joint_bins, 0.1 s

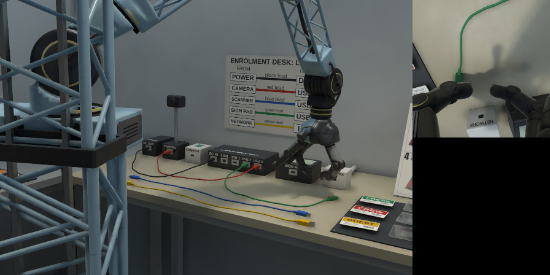R joints 67 49 21 100 -24 33 -87, 498 -532 62, 6 0 -100, 59 81 4, 27, tips 0 -26 158, 30 125 157, 0 24 160, -30 125 157. Torso joints 548. Camera -802 -481 419, 96 21 -19, 21 -98 2

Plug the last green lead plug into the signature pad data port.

130 131 127 126 127 127 126 45 128 128 128 128 128 128 128 128 128 128 128 128 128
